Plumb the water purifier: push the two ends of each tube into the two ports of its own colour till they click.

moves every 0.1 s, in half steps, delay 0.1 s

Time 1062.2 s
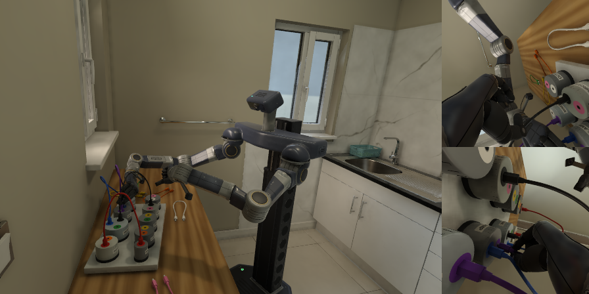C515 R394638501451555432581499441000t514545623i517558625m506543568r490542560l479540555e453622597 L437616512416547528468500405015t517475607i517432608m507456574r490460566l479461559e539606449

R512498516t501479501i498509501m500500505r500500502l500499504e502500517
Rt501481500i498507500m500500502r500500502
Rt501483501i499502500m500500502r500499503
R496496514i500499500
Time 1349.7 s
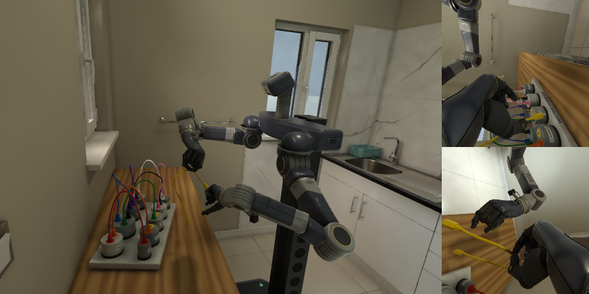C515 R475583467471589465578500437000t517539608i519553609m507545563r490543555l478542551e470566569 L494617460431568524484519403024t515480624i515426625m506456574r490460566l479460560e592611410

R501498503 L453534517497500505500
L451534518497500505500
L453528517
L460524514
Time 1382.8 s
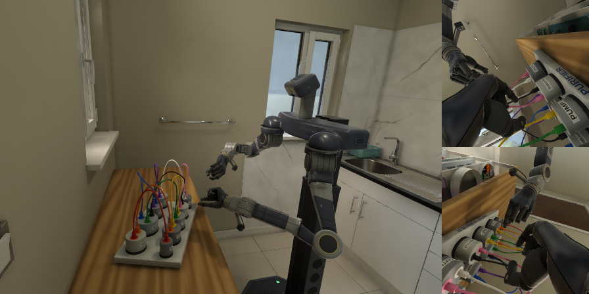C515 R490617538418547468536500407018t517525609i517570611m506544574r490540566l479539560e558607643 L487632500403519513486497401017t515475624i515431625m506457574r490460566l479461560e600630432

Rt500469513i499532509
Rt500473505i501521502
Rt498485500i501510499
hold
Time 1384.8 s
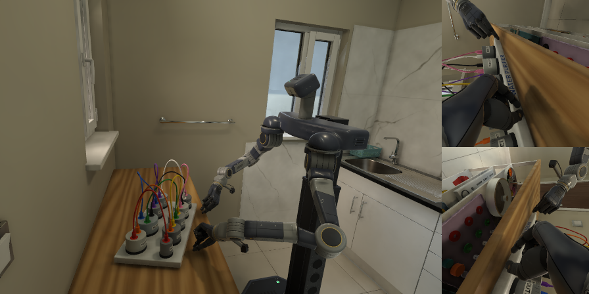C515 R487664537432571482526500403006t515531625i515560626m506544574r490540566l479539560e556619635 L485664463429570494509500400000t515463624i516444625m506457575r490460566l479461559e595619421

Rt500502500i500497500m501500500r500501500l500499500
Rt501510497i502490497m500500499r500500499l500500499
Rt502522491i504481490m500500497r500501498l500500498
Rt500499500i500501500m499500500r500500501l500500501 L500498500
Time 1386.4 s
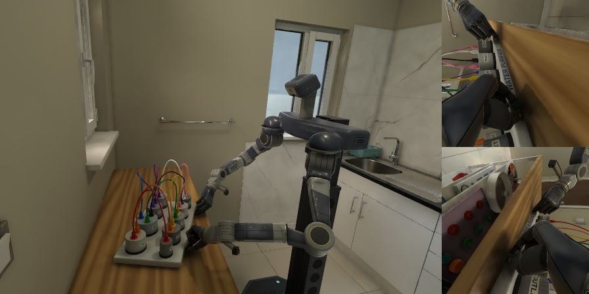C515 R479666536432571482526500404000t520541623i516557625m506544574r490540566l479539559e548618633 L477666463429571494508500400000t515463624i516444625m506457575r490460566l479461559e587619424

R475500499t492494501 L484500495i499498501
R473500498t490492502 L482500494
R470500499t488490502 L481500493
R468500500t492496501i500497499 L481500493i499496501
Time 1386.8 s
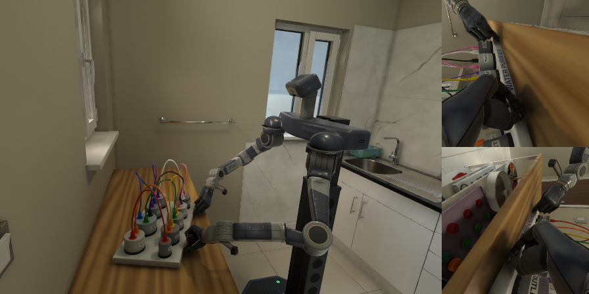C515 R477666536433571481527500404000t522542622i517557625m506544574r490540566l479539559e546617632 L476666463430571494508500400000t515463624i517445625m506457575r490460566l479461559e585619424

R463500500t494503499i501491497m500500497r500500497l500500498 L479500492i498496501
R461500500t495509497i502485495l501500497 L477500491i498495501
R457500503t495512495i502483493m500500497r500500497 L476500493i498494502
R453502505m500500497r500500497l501501497 L474500492
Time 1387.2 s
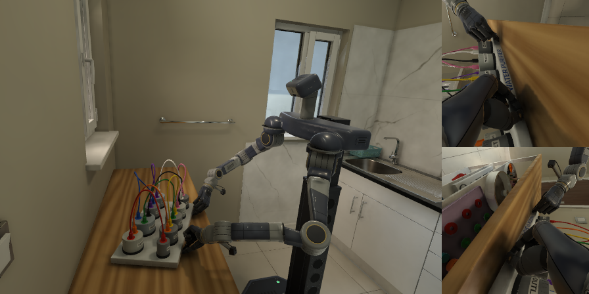C515 R475666535433572480528500404000t521544622i517553624m506544572r490540564l479539557e543616631 L474666463430571495508500400000t515463624i516445625m506457575r490460566l479461559e583619424

R450500506t496508497i502488495m500500497r500500497 L474500492
R450500506t496506498i502492497m500500497l500500498 L474500492
R449500505t495504499i501493498m500500497r500500497l500500498 L472500493i498494501
R449500505t495503499i501495498m500500497l500500498 L472500493
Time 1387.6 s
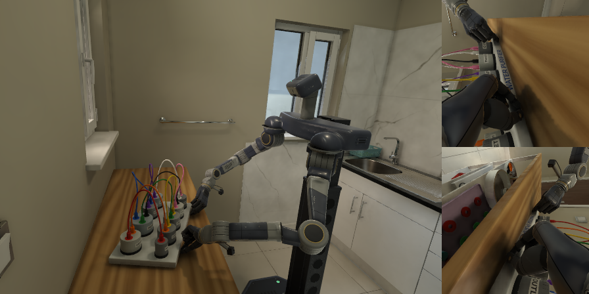C515 R472666534433572480528500404000t522543622i518552624m506544568r490540561l479540555e541616630 L472666463430571495508500400000t515463624i516444626m506457575r490460566l479461559e581619425

R447502504t494502499i500495498m500500497r500501497l500501498 L470500492i497494501
R447502504t494501500i500497499m500500497l500501498 L471502490e484492500
R447502504m500501498 L471500490
R447502504t494506498i500493497r500501499l500501499 L470500492
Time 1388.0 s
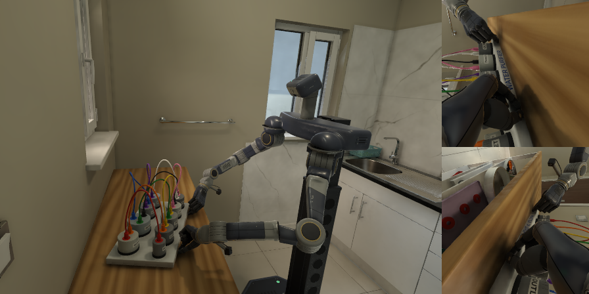C515 R469666534434572480528500404000t522543622i518552624m506544564r490541557l478541552e538616629 L470666462430571495508500400000t515463624i516443625m506457575r490460566l479461559e578617425

R447502504t494507497i500491496m500501499 L472502493
R445502503t494506498i500492497r499501499 L473502491
R445500503r499501499 L473502491
R445498503t495510497i501491497m500500499 L472502493i498495501
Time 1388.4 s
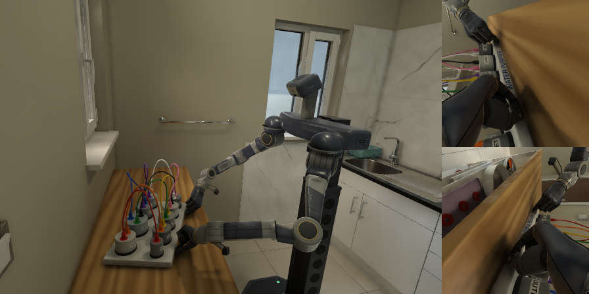C515 R466666534434572480528500404000t522542622i517551623m506545563r490542557l478542551e537616627 L468666462430571495508500400000t515463624i516442626m506457575r490460566l479461559e577617426

R447498504t495510496r500501499 L473502491
R447498504t495509497i501493497 L473502491
R448498502t495506498i501496499 L473502491
R448498502t494503499i500499500 L473502491
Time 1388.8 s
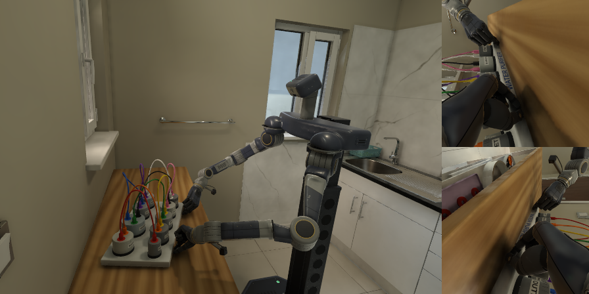C515 R462666534433572481528500404000t522542623i517550623m506545563r490543556l478542551e535615626 L466666462430571495507500400000t515463624i516442626m506457575r490460566l479461559e575617426

R448500502t494502499 L471502490i498497501
R448500502t493501499i499501500m500500501r500500501 L471502490
R448500502t493501500i499502501m500499502l501499501 L471502490
R446500501t493503499i499500500m500499503r500499502 L472502489
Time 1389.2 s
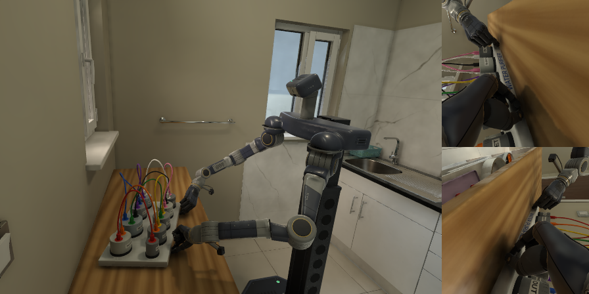C515 R459666533433572481528500404000t523541623i518550623m506545563r490543556l478542551e533616624 L463666462430571495507500400000t515463624i516442626m506457575r490460566l479461559e572616427

R446500501t494508498i500496499e480494486 L471502490i498498500
R446500501t494513495i501491496m500501500 L471502490
R448498502t494512496i501492497m500501498r500501499l500501499 L472502489i499499500
R448498502t494511496i501494498 L472502489
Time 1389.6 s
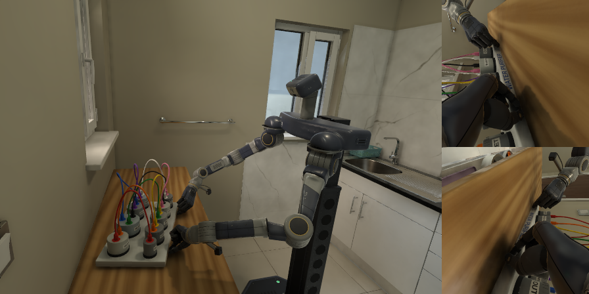C515 R455666533434572481528500404000t523541623i518549622m506545565r490542558l479541552e530615622 L461666461430571495507500400000t515463624i516441626m506457575r490460566l479461559e570616428

R448498502t494510496i501495498r500501498 L474502489i499501500
R449498501t494508497i501497499m500500499 L474502489
R449500501t493507498i500498500 L474502489t499501501i499502500
R449500501 L472502489
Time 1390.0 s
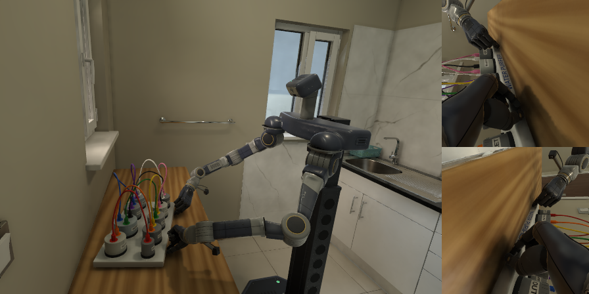C515 R451666532433572481528500404000t524540623i518548622m506545563r490543556l478542551e528615620 L459666461430571495507500400000t516463624i516441626m506457575r490460566l479461559e568615429

R449500501t493509497i500496499 L472502489i499502499
R449500501t493509497i500497499 L474502489
R459500504t492506498i499500500 L482502492t497502500
R473500507t492504498i499503501 L494504494
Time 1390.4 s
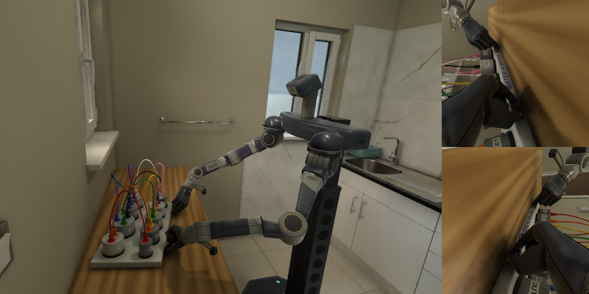C515 R448666532433572481527500404000t524540624i518548622m506545563r490543556l478542551e527615618 L457665461430571495508500400000t517462625i516443626m506457575r490460566l479461559e566615430

R488498509t492503499m500500501r500500501 L508502498t496503500e516500488
R505494512t493503499l500500501 L522498506e525500484
R523490513t494507498i500497499e517494523 L535490511t499502500i499500500e533504482
R536486514t496509496i501492497e517492526 L541486512t501500500i500500499e535504483
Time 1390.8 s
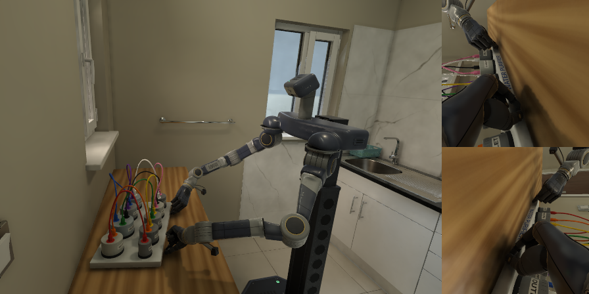C515 R449665534432571482526500403000t519541623i517552624m506545564r490543557l478542552e529614622 L460665461429571494509500400000t513464624i516443626m506457575r490460566l479461559e571615427

R529488510t496496501i499505502m500499506r500498505l501498505 L530488508i500499500
R514494504500500500500 Lt501499500i500499500
Rl500499504 Lt501499500i500500501
Rm500500502r500500502l500500502
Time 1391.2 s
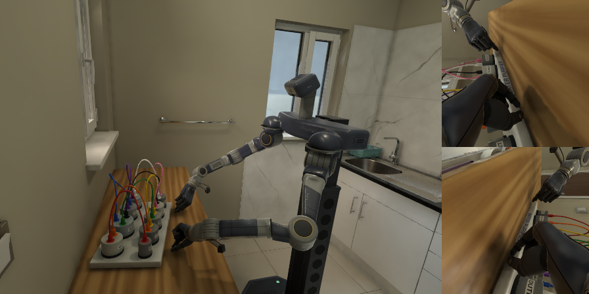C515 R453664535431570482526500403000t516538624i516556625m506544569r490541562l479540556e531614624 L463664462429570494509500400000t514464624i516443625m506457575r490460566l479461559e574615426

Rm500500502r500500502l500500502 L502500501
Rm500500502
R510488503t500491500i499508500m500500502r500500502 L512488503t500508500i499492499
R524476507t500483500i499517500m500500502r500500502l500500501 L528472507t500516500i499484499
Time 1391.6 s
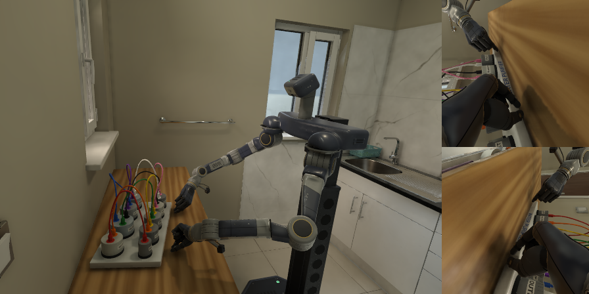C515 R453664535432571482526500403000t515537624i516557626m506544571r490541564l478540558e531614624 L464664462429571494509500400000t515463624i516443626m506457575r490460566l479461559e574616426

R535462511t500483500i499517500m500500502 L541456512t500517500i499482500
R543454513 L548448516
R544446516498496503500m500500501l501499501e521478535 L549442523500500504500i500495500e538482474
R539440520496494507500e526478536 L549438531499500509500e538482474
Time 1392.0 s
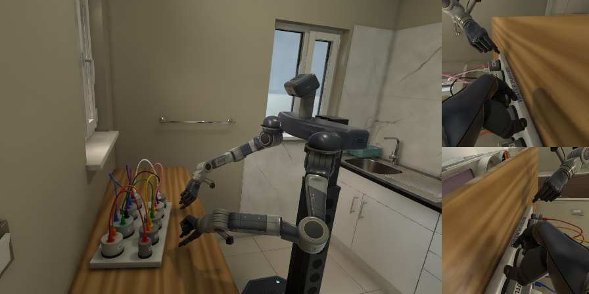C515 R460655537431570481526500404024t515520624i515574626m506544573r490541565l478540559e535611630 L472655465429570493509500400024t515480624i515425626m506457575r490460566l479461559e581614421

R534436522497490510500 L548436537499500513500e537486480
R530432524495486513500 L546434540498500515500
R526428527493486517500 L543434541498498515500
R524426526493486517500 L542432543500498516500
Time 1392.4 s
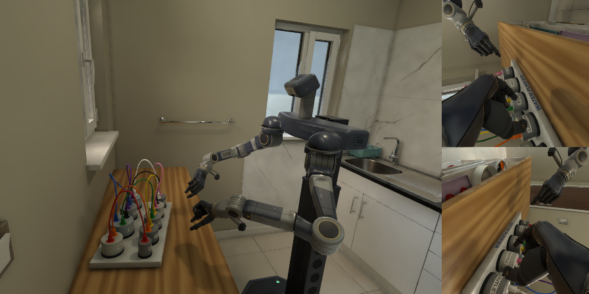C515 R467641542427563473534499406026t515519624i515575626m506544574r490541566l479539560e542607637 L482640473422562492510500400026t515481624i515425625m506457575r490460566l479461559e590610416

R521432524495486516500 L541438542498500515500
R519444520496488514500e525496512 L536446534499500513500
R513464514497490510500e517498507 L524464523499500509500
R506484506 L511484509500500504500
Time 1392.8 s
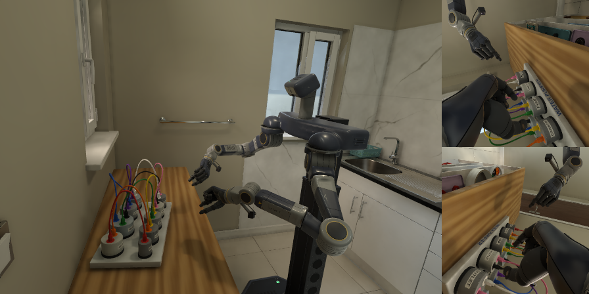C515 R471627547424554464543500410026t515519624i515575626m506544574r490541566l479539560e550607641 L490627481416554491510500401026t515481624i515425625m506457575r490460566l479461559e595611416

hold
L500500500
hold
hold
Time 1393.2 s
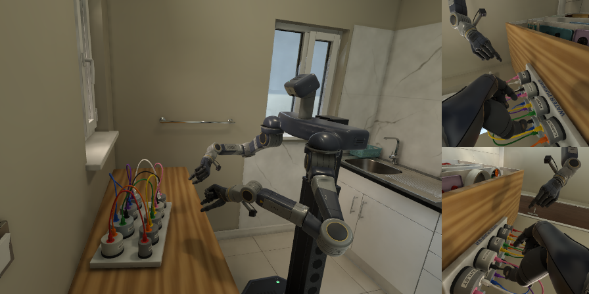C515 R471626547424553463544500410026t515519624i515575626m506544574r490541566l479539560e551607642 L490627481416553491510500401026t515481624i515425625m506457575r490460566l479461559e596611416

hold
hold
hold
hold
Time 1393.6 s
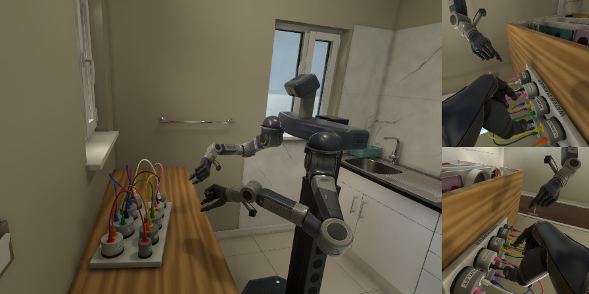C515 R471626547424553463544500410026t515519624i515575626m506544574r490541566l479539560e551607642 L490627481416553491510500401026t515481624i515425625m506457575r490460566l479461559e596611416

hold
hold
hold
hold
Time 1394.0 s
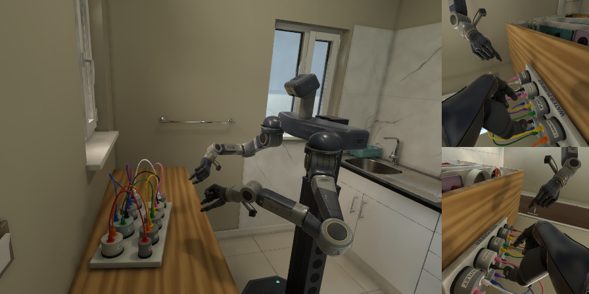C515 R471626547424553463544500410026t515519624i515575626m506544574r490541566l479539560e551607642 L490627481416553491510500401026t515481624i515425625m506457575r490460566l479461559e596611416

done
